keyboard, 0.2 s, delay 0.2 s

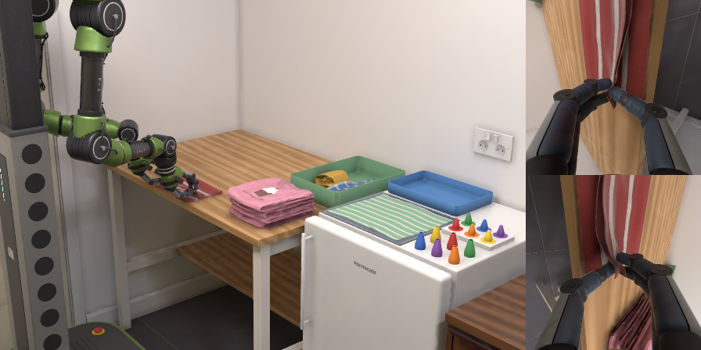R -260 924 2480, 48 65 59, 41 -76 50, 1, tips 0 -3 143, 12 12 147, -12 19 146. L -370 923 2616, 67 64 37, -56 77 -31, 0, tips 0 3 143, 12 -11 145, -12 -11 146. Base. Camera 956, 0 33 94, 100 0 0

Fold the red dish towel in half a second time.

R> a13 r11 s16 z13 thumb 0 2 -1 L> a18 r11 s10 z16 thumb 0 -3 0
